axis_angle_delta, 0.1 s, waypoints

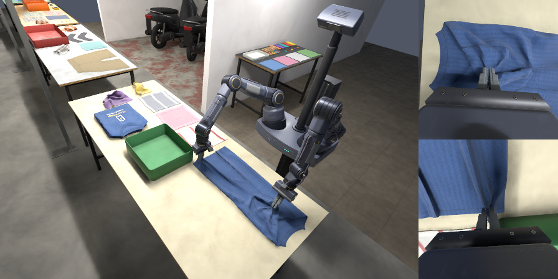R 593 -254 45, 0 0 -100, 100 0 0, 5. L 501 244 59, 44 0 -90, -1 -100 0, 4. Base. Camera 1254 502 1045, -53 -56 -64, -77 64 8

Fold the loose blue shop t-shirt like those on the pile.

right position: 0.0 0.0 -0.4; rotation: -0.05 -0.14 0.99 0.5; gripper: 0.4
left position: -0.8 -0.1 -0.4; rotation: -0.01 -1.00 0.00 3.0; gripper: 0.0
base: 0.0 0.0 0.0
